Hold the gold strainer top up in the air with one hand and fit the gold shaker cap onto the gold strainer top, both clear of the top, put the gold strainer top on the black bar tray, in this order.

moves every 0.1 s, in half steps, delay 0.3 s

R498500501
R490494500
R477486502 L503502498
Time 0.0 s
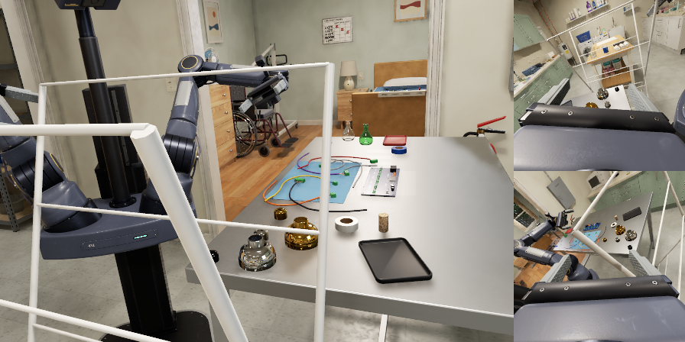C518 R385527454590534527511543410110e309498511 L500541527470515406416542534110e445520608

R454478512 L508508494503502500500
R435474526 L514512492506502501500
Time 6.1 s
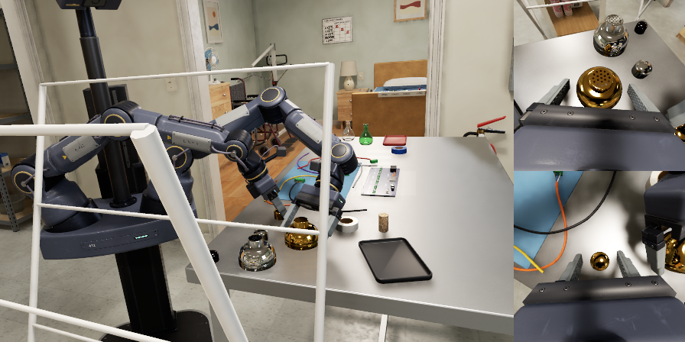C518 R510616503544589511523500403064e409543508 L518617464444565448432500573110e511549555

R497498502500498500460 L498498501500500500460
R497498502500500500460 L498498501500500500460
R498498501500500500460
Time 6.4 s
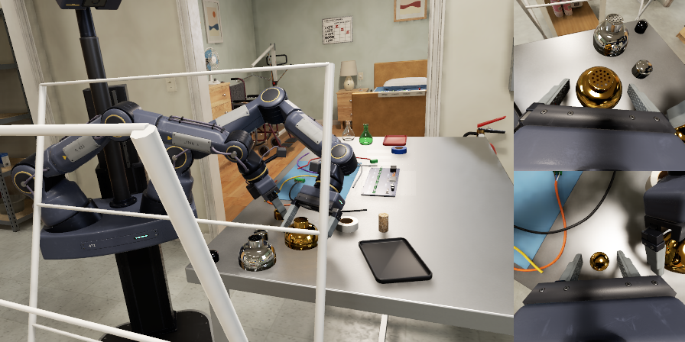C518 R510616503544589511524500403064e409543508 L518617464444565448432500573110e511549555

R498498501500500500460 L497498502
R496500501500500500490 L497496502500500500460
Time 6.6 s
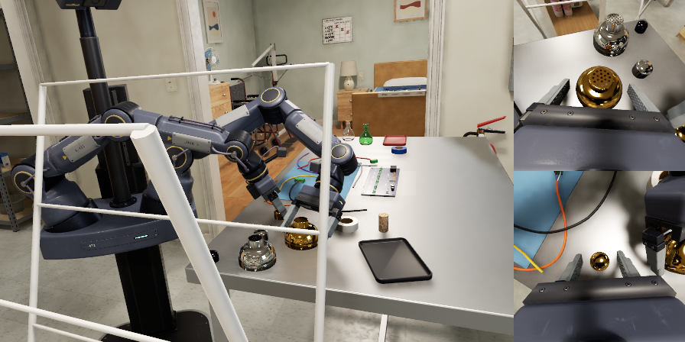C518 R510616503544589511524500403053e409543508 L518617464444565448432500573110e511549555

R496498501500500500490 L497496502500500500490
R497498502500500500490 L498498501500500500490
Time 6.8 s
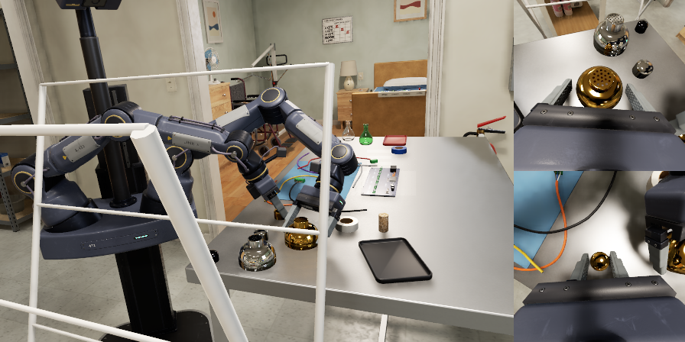C518 R510616503544589511524500403035e409543508 L518617464444565448432500573084e511549555

L498498501500500500490
hold
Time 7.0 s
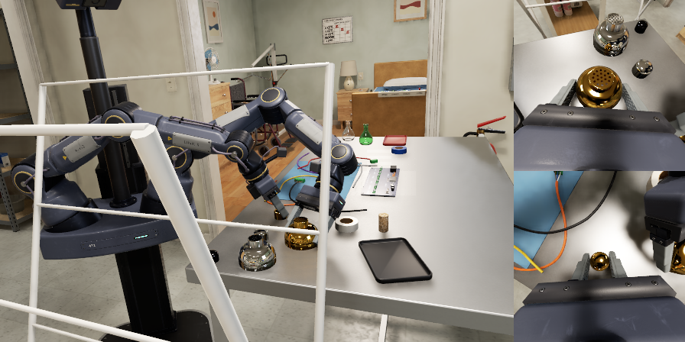C518 R510616503544589511524500403035e409543508 L518617464444565448432500573084e511549555

hold
hold
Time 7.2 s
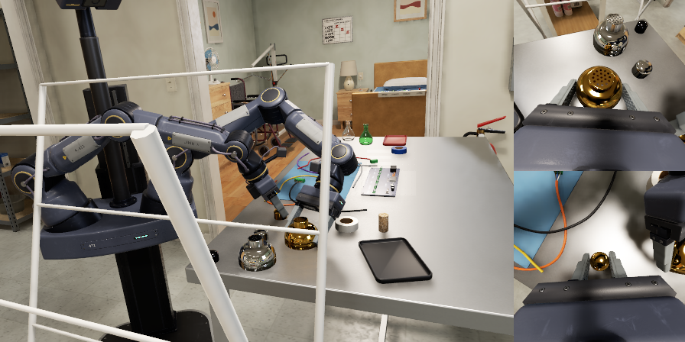C518 R510616503544589511524500403035e409543508 L518617464444565449432499573084e511549555

hold
R493486500 L502488503
R487472500 L508474507
R479448498500502500500 L514454512
R472428499 L519436518
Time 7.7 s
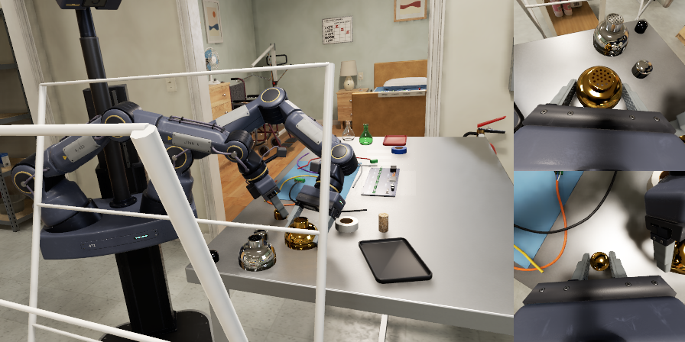C518 R510616503544589511524500403035e409543508 L518617464444565449432499573084e511549555

R464414495500504500500 L515422524
R459408488498506501500 L504412529
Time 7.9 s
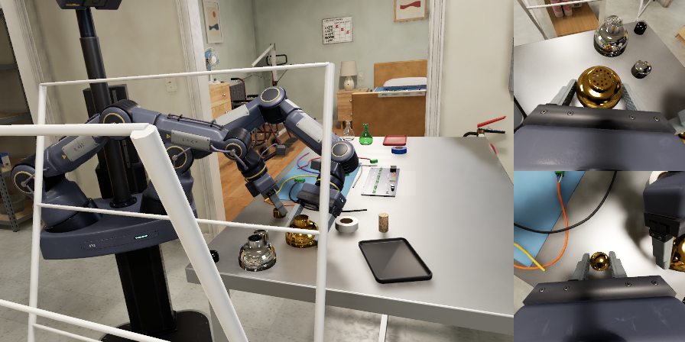C518 R509613502544589511524500403035e407539508 L519614464444565449432499573084e510547556

R454410479498506501500 L475422533
R451414471500506500500 L445438533499498498500
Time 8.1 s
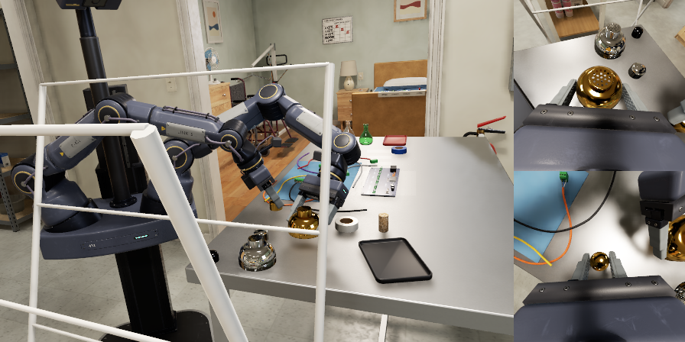C518 R506605502544589511523500403035e403532509 L521607466444565449432499573084e508543557

R446420458500506500500 L421458531e449432538
R445426449500506500500 L410474527e447436532
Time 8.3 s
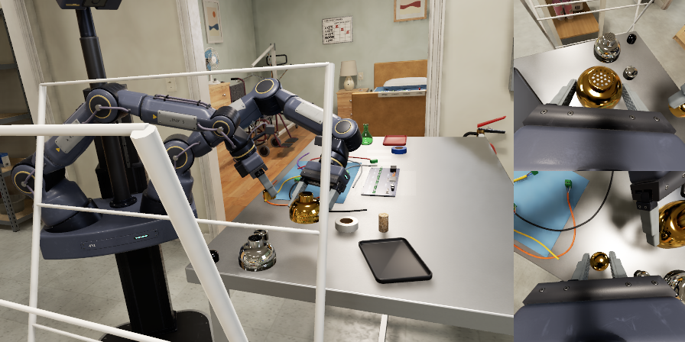C518 R502595500544589509520500402035e398526509 L522598469444565448432500573084e505538560

R446434441500506500500 L412486523e451448524
R451442437500506500500 L424490522e456456521
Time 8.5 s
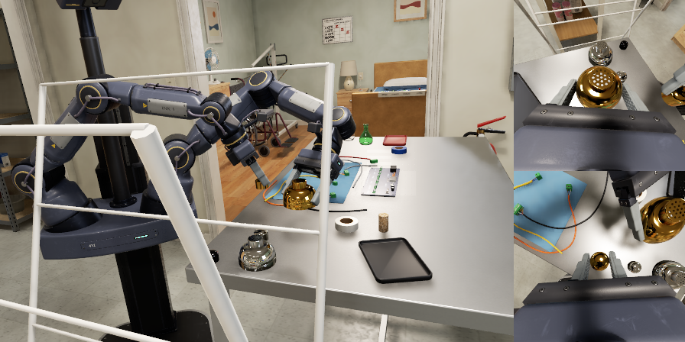C518 R497587497545589508518500402035e393520508 L515592473445565448431500572084e500530564

R467450435500506500500 L443492517
R488460444500504500500 L463494510
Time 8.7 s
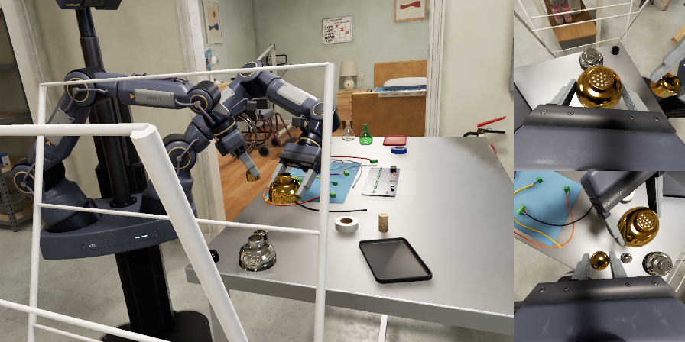C518 R491579491545589507516500401035e388516505 L506590475445565448431500572084e494524567

R511480467498504501500 L484496505
R521496492 L492498503501498502500
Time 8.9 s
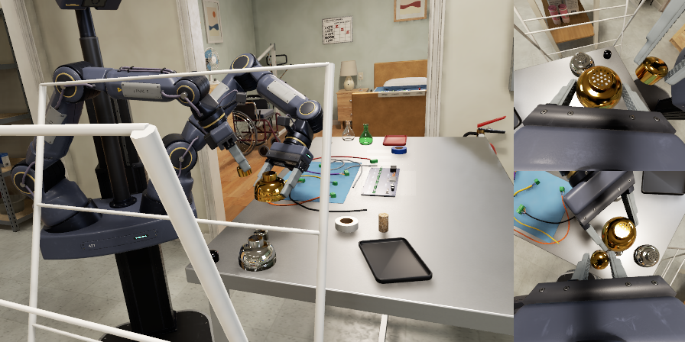C518 R486572483545589506513500401035e385514503 L497590478445565448431500572084e490520569

R515502504
hold
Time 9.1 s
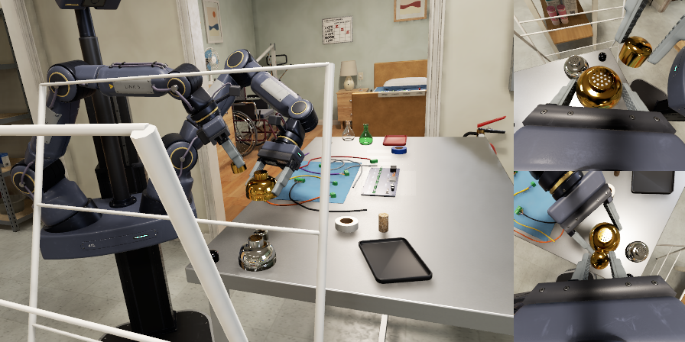C518 R487570478545589506512500401035e386516501 L495589478445565448431500573084e489519569

hold
R497498502
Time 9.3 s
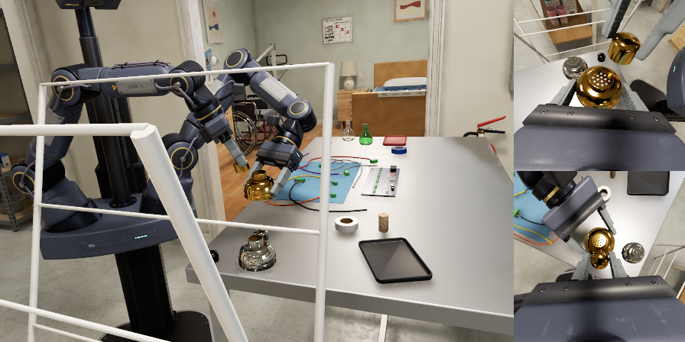C518 R489570478545589505512500401035e388518501 L495590478445565447431500572084e488519569

R497498502
R491498504500500503500 L492498503
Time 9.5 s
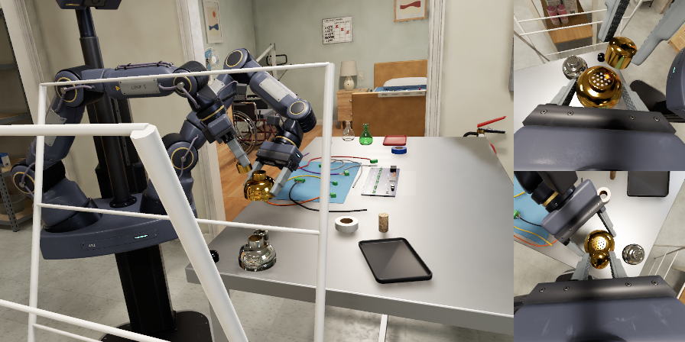C518 R489570478545589505512500401035e388517501 L495589478445565447430500572084e488519569

R482498503500500507500 L484500505497502500500
R468500507498498514500 L468504507
